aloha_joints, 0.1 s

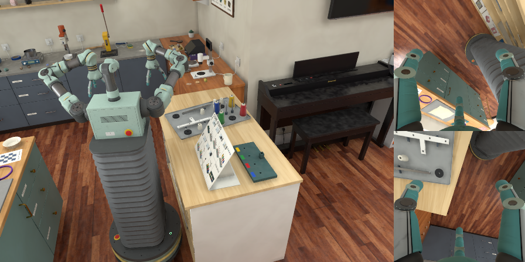R joints 115 31 -93 85 -114 126 101, 523 -168 377, 0 0 -100, 0 100 0, 142, tips 0 -82 147, 71 41 147, -71 41 147. L joints 117 45 -87 114 -109 128 -64, 404 207 377, 0 0 -100, 0 -100 0, 142, tips 0 82 147, 71 -41 147, -71 -41 147. Torso joints 441. Base. Camera -1396 -433 1232, 82 -1 -57, -5 -100 -5
[2.044, 0.785, -1.514, 1.983, -1.899, 2.233, -1.109, 1.00, 0.000, 0.082, 0.147, 0.071, -0.041, 0.147, -0.071, -0.041, 0.147, 2.002, 0.537, -1.621, 1.487, -1.996, 2.207, 1.767, 1.00, 0.000, -0.082, 0.147, 0.071, 0.041, 0.147, -0.071, 0.041, 0.147, 0.441, 0.000, 0.000, 0.000]

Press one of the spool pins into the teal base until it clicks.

[2.045, 0.787, -1.512, 1.987, -1.898, 2.233, -1.107, 1.00, 0.000, 0.082, 0.147, 0.071, -0.041, 0.147, -0.071, -0.041, 0.147, 2.003, 0.539, -1.620, 1.492, -1.996, 2.207, 1.770, 1.00, 0.000, -0.082, 0.147, 0.071, 0.041, 0.147, -0.071, 0.041, 0.147, 0.441, 0.016, 0.000, 0.002]
